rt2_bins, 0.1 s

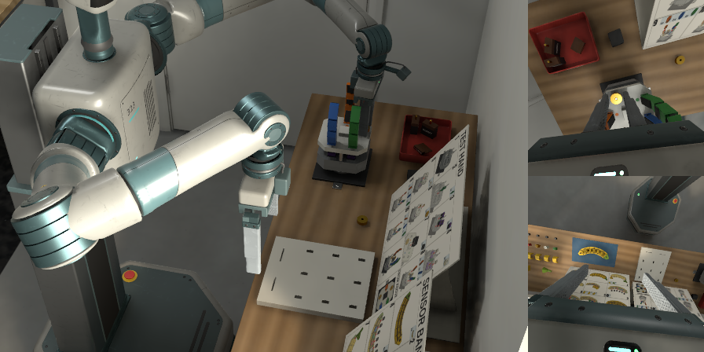R 483 -360 414, 0 0 -100, 0 100 0, 128. L 595 328 126, 0 0 -100, -11 -99 0, 34. Base. Camera 702 -1270 1435, -17 71 -68, 98 22 -1

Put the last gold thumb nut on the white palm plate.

0 128 128 128 128 128 128 0 132 125 132 127 127 139 187 128 128 128
